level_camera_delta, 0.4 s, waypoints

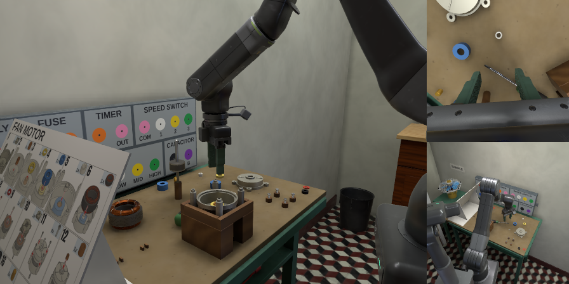R 6 269 797, 0 100 -1, 35 -1 -94, 54. Base. Camera 381, 0 24 97, 100 1 0

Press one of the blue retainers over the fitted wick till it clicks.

R500540583501500500500 B500500500
